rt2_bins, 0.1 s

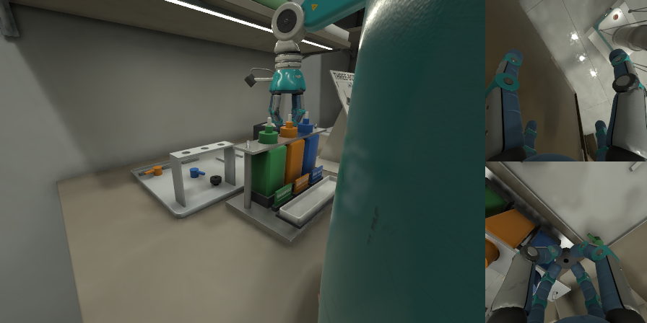R 284 -565 136, -3 1 -100, -28 -96 0, 20, tips 0 -16 123, 16 0 122, 0 18 123, -17 0 123. L 359 397 278, 0 0 -100, 0 -100 0, 126, tips 0 73 123, 73 0 123, 0 -73 123, -73 0 123. Base. Head -60 20. Camera 123 -80 222, 47 -81 -35, -86 -51 0

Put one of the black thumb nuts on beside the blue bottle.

0 117 125 138 128 127 154 244 128 128 128 128 128 128 128 128 128 128 128 128 128 128 128 128 128 128 0 128 128 128 128 128 128 128 128 128 128 128 128 128 128 128 128 128
